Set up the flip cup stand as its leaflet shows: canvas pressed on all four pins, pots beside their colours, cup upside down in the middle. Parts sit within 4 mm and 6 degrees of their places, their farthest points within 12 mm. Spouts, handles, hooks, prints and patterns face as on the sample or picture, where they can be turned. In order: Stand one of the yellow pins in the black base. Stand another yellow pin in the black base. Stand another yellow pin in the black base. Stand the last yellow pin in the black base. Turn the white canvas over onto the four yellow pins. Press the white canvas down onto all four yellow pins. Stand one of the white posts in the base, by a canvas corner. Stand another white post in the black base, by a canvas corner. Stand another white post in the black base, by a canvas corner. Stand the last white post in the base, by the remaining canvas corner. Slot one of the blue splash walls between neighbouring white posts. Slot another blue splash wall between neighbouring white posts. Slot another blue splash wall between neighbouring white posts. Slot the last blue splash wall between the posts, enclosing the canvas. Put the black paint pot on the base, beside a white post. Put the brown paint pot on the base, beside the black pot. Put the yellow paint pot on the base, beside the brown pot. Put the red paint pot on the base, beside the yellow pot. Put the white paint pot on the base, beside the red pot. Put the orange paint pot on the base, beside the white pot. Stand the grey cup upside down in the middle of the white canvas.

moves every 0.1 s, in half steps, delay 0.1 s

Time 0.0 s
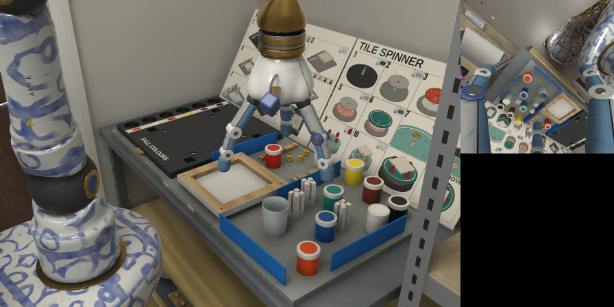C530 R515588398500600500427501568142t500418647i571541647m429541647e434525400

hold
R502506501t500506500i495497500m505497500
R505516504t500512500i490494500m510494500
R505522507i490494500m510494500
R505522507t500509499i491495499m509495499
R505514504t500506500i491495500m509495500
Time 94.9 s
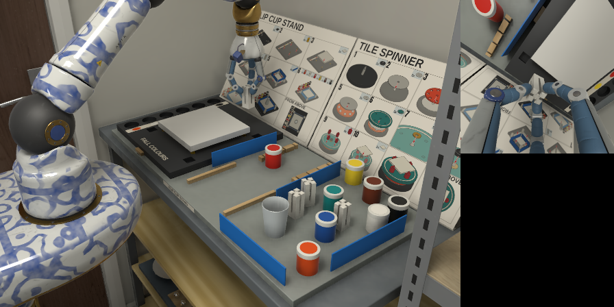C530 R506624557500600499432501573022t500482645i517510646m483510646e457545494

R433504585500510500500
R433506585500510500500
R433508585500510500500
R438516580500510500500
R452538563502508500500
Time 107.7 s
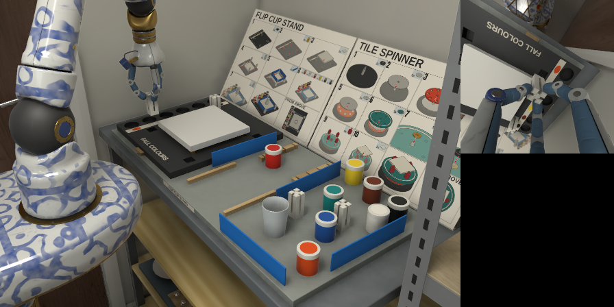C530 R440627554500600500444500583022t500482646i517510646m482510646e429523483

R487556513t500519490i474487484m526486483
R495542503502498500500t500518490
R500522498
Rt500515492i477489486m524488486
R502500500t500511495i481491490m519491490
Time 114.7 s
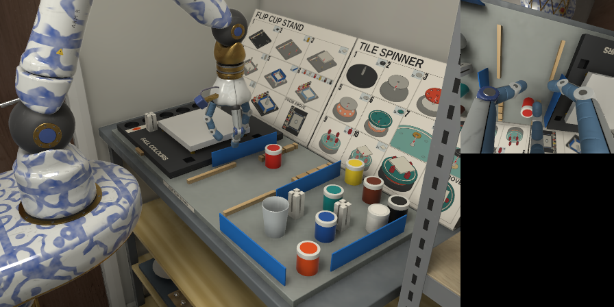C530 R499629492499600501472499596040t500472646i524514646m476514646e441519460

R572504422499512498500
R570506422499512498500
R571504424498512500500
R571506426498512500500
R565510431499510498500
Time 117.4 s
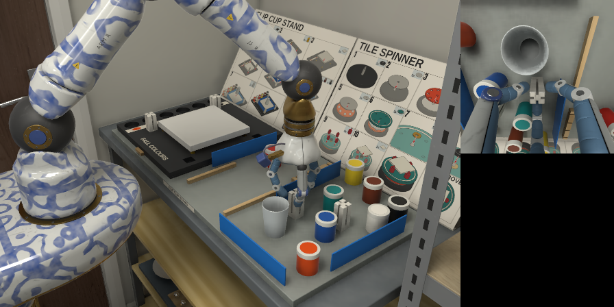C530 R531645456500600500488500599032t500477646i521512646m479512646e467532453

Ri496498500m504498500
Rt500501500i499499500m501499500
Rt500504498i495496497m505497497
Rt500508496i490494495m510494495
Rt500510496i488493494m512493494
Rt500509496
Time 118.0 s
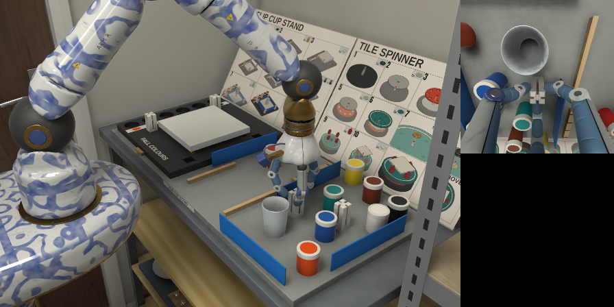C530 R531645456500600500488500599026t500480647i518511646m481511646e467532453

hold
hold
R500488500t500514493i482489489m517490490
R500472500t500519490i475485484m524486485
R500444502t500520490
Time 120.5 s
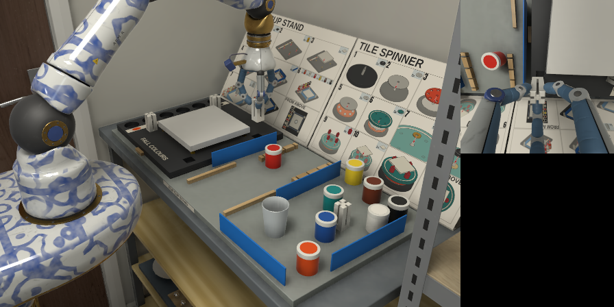C530 R514629540499600498489502599023t500481646i518510646m483510645e459541488

R500544502e503514513
R499522498
hold
hold
hold
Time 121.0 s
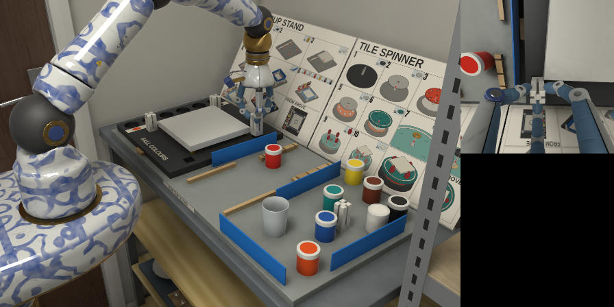C530 R514639542499600499489501599023t500481646i518510646m484510645e460545491

R500500500
R502504500500504500500
R504508499500506502500
R502510499500506502500
R502510499
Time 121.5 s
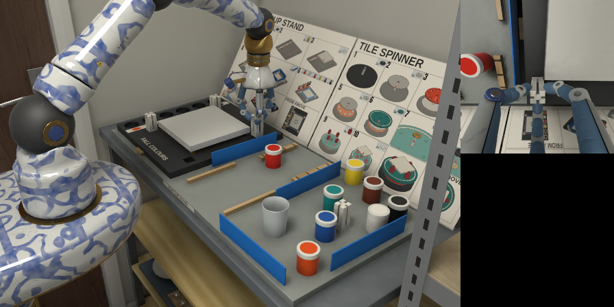C530 R514640542498600499492501600023t500481646i518510646m484510645e461545491

R500510500
R500510500
R500510500
R500510500
R500512500
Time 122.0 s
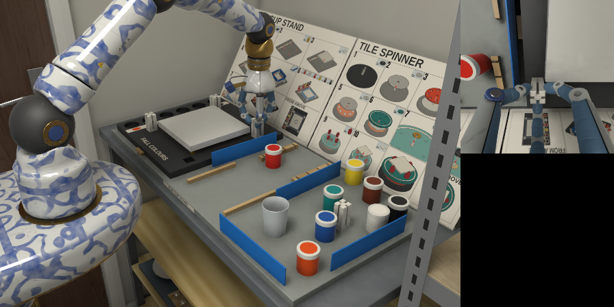C530 R514642542498600499493501600023t500481646i518510646m484510645e461547492

R500512500
R500512500
R500514500t501520490m520487488
R500518500
R502500500
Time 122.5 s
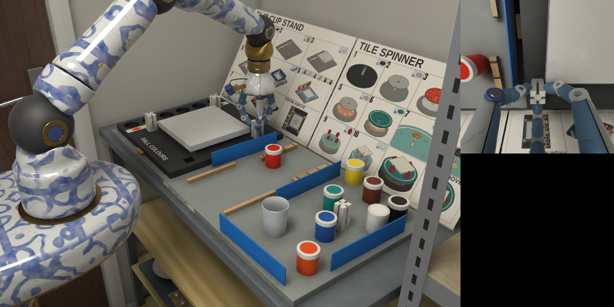C530 R514644542498600499493501600022t500481645i518510646m484510645e462547492

R500500500t500519490i475486485m522487486
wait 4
Rt500518491i478486486m520488487
R500500500t500508496i489493495m510494495
Rt500499500i500500501m500500501
Rt500499500i501501500m499500500
Rt500499500i501501500m499501500
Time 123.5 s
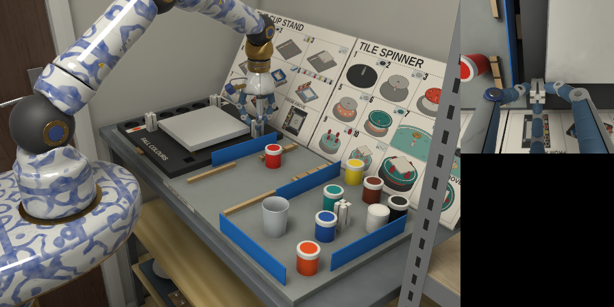C530 R514643542498600499493501600026t500479646i519511647m483510646e462547492

Rt500499499i501501499m499501499
Rt500497500i502501500m498502500
Rt500497500m497502500
R500496500i502501500
R500476500t500496500i503501500m496501500
R501454496m497501501
R507440477m497501501
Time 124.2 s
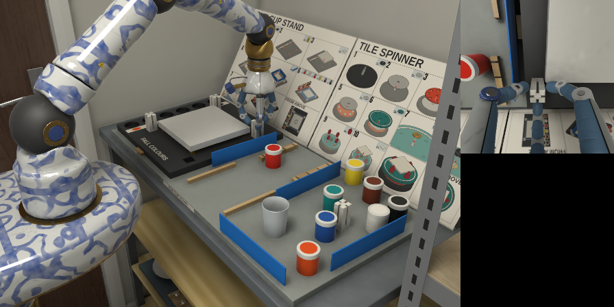C530 R514642542498600499493501600034t500475646i522513646m479513645e461546492

R519438455t500498500m498501501
R529458427500498500500t500499501
R538482406
R542494399500498500500
R541496397
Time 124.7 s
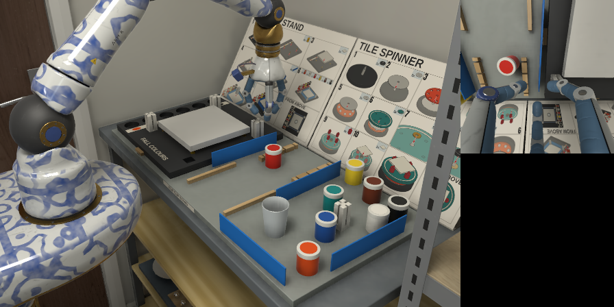C530 R520630526498600499492501600039t500472646i524514646m477514646e461538482

R540496398m499500500
R540498398500498500500
R543500397
R541500397
R540502398500500498500
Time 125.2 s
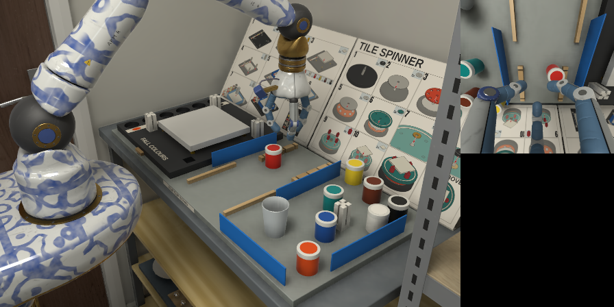C530 R532629498498600500490500600039t500472647i524514646m476514646e464535468

R540504398
R541506397498498500500
R542506399498498500500
R542506399500498498500
R540508398
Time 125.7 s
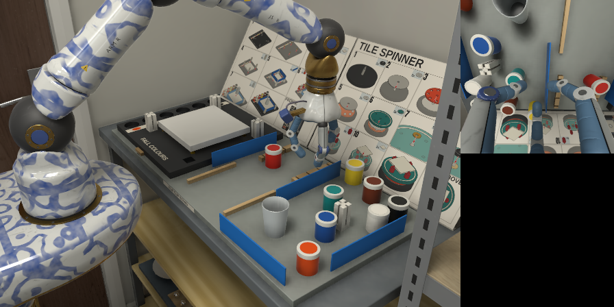C530 R544630470499600500489500599039t500472647i524514646m476514646e470536457

R537514410
R532520423
R520528449e520522486
R508534475
R501524494
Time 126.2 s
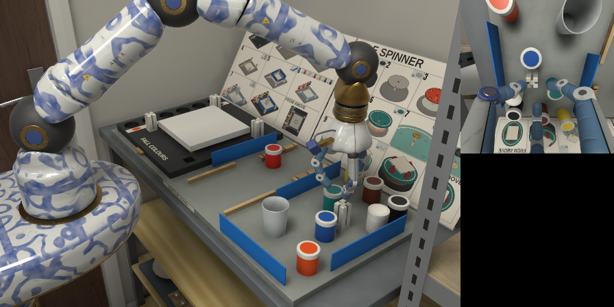C530 R553635447499600500489500599039t500472647i524514646m476514646e477543447

hold
hold
hold
R501516496
R500532492
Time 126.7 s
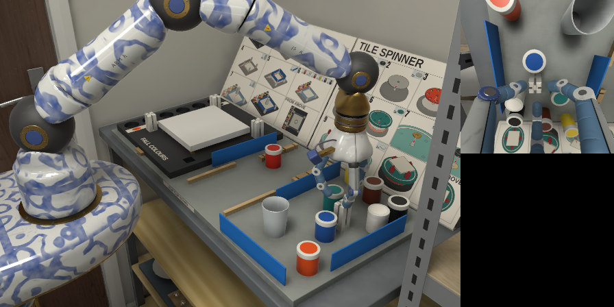C530 R553638447500600500489500599039t500472647i524514646m476514646e478544447

R499532494
R499522498
hold
R500502500
hold
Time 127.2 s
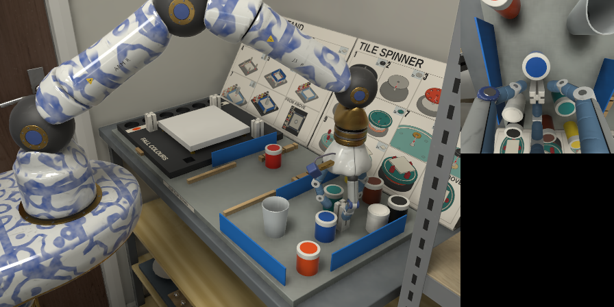C530 R553645445500600500489500599039t500472647i524514646m476514646e480546447

R500500500500498500500
hold
hold
Rt500503500i498499500m502499500
Rt500505500i497498500m504498500
Rt500505500
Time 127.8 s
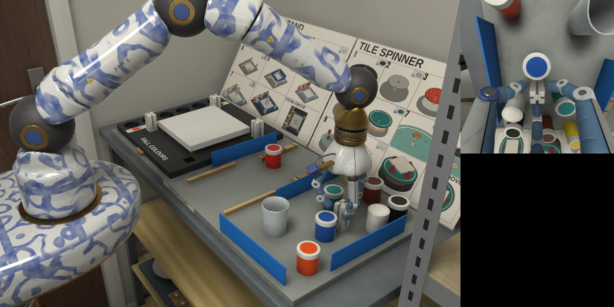C530 R553645445500600500488500599038t500473647i523513646m476514646e480546447

Rt500505500i497498500m504498500
Rt500505500i497498500m504498500
Rt500505500i497498500m504498500
Rt500503500i496498500m504498500
Rt500503499i497498499m503498499
Rt500506497i492496496m508495496
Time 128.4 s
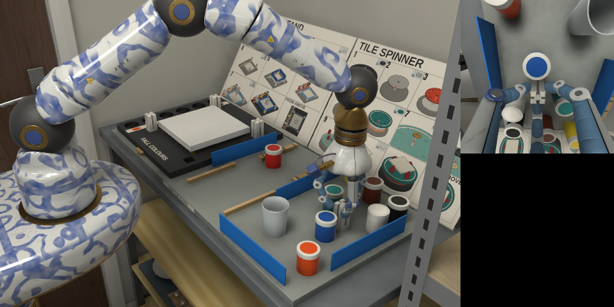C530 R553645445500600500488500599027t500480647i520511647m481511647e480546447

Rt500510495i488493494m512493494
Rm512493494
hold
hold
R500482500t500514493i482489490m518490490
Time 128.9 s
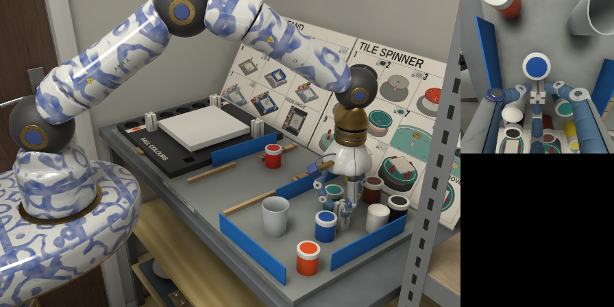C530 R553645445500600500488500599025t500481646i518511646m482510646e480546447

R500460500t500519490i476485485m525487485
R500440500t500520489i475485484m525486484
R497426503t500519490
R482424514m524487485
R462432530i476484484
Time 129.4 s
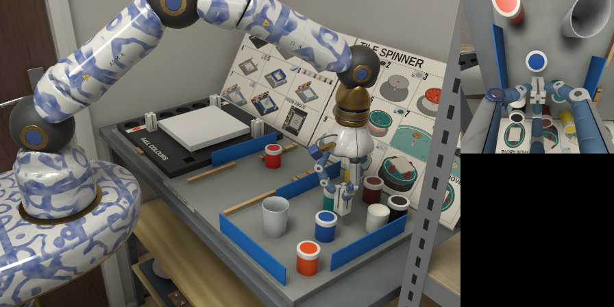C530 R553633446500600500488500599023t500482646i518511646m483510646e476542447

R440458547
R422482560
R415494566
R414496568
R414496568
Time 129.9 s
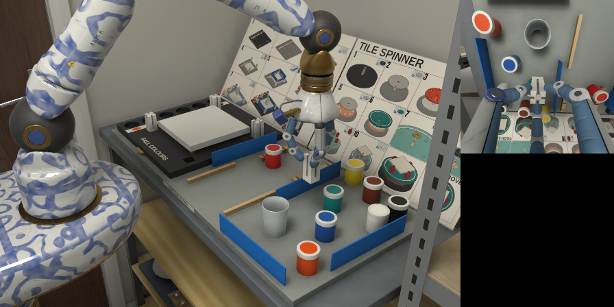C530 R536623459500600500488500599023t500482646i518511646m483510646e461528451

R414498568
R415500566
R415500566
R415500566
R415502566i476484484m524488485
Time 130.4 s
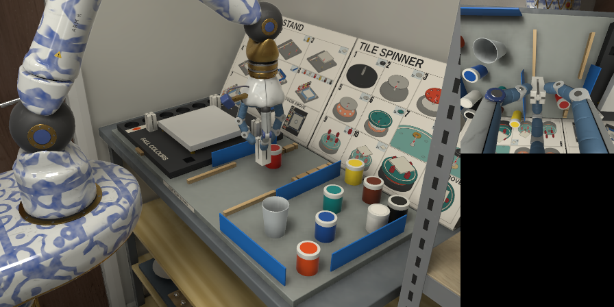C530 R512623478501600500488500599023t500482646i518511646m483510646e445519455

R417504567
R417506567
R417506565
R417506565
R417508567
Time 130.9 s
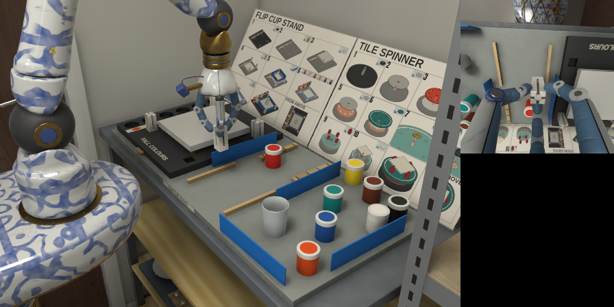C530 R488624496501600500488500599023t500482646i518511646m483510645e433516457

R419516563
R438538547
R458556531
R480556516
R495544505
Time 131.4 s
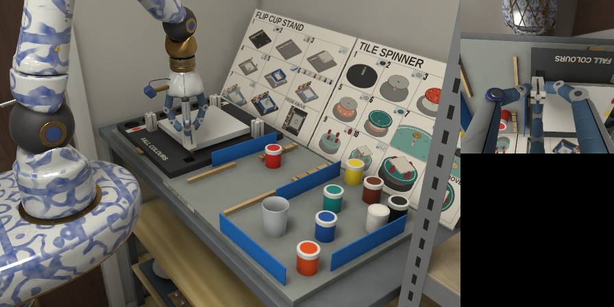C530 R470632510500600500488500599023t500482646i518511646m484510645e431516463

R500524498500498500500
R500506498
hold
Ri476483483m524489485
R500500500
